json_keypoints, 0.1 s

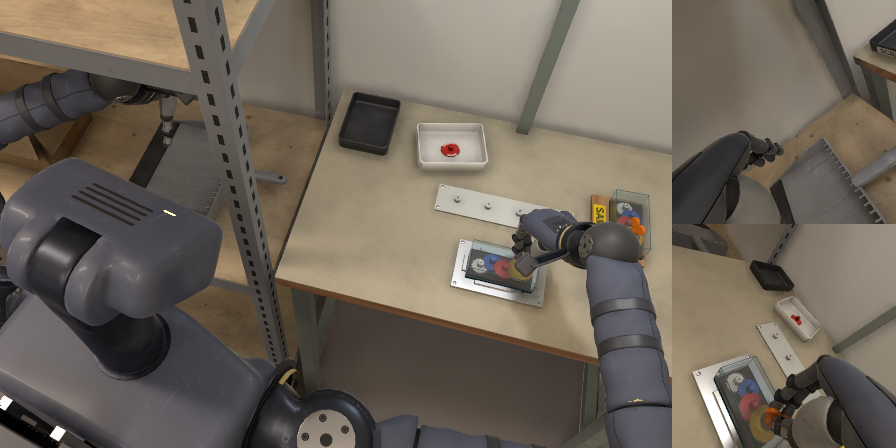R 510 -361 74, 0 0 -100, 75 66 0, 0, tips 14 40 125, 24 54 125, 6 56 125, -10 40 60, -21 40 55. L 497 300 100, 0 0 -100, -98 -18 0, 96, tips 15 12 123, 21 -106 124, 4 -106 125, -13 -107 122, -28 -104 102. Camera -77 -306 982, 47 24 -85, 44 -90 0
{"right": {"points": [510.2, -360.7, 194.3, 502.1, -367.2, 74.3, 517.3, -353.9, 74.3], "thumb": [14.1, 39.7, 124.5], "index": [24.1, 54.2, 125.4], "middle": [5.9, 55.7, 125.3], "ring": [-9.7, 40.3, 60.2], "little": [-20.7, 40.3, 54.8]}, "left": {"points": [497.6, 300.2, 219.9, 440.3, 289.8, 100.0, 554.5, 310.1, 99.8], "thumb": [15.1, 12.0, 123.1], "index": [21.1, -105.7, 124.2], "middle": [4.0, -106.2, 125.3], "ring": [-12.5, -106.9, 121.5], "little": [-28.1, -104.4, 102.2]}}

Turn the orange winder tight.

{"right": {"points": [508.7, -359.4, 193.3, 499.7, -363.2, 73.3, 518.7, -356.0, 73.3], "thumb": [16.3, 53.5, 120.2], "index": [22.9, 49.0, 123.5], "middle": [5.7, 49.5, 122.9], "ring": [-9.7, 40.2, 57.8], "little": [-20.7, 39.8, 53.4]}, "left": {"points": [497.9, 300.2, 219.7, 440.7, 289.9, 99.8, 554.9, 310.2, 99.7]}}
